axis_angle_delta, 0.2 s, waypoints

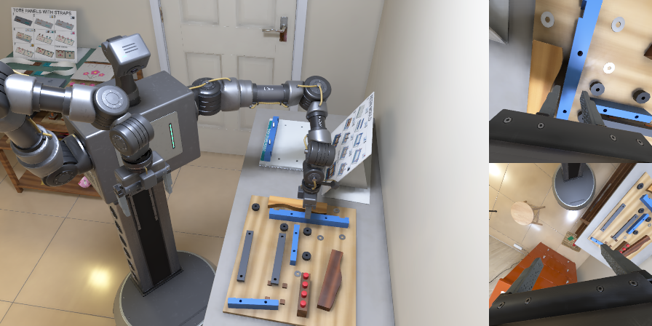R 364 -131 495, 0 0 -100, 0 100 0, 110. L 413 445 72, 0 0 -100, 66 -75 0, 39. Base. Camera 1091 -396 1282, -58 46 -67, 63 77 -1

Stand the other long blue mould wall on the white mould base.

right position: -0.1 0.1 0.0
left position: 0.0 0.0 -3.2; rotation: -0.19 -0.78 0.60 0.3; gripper: 3.8
base: 0.0 0.0 0.0
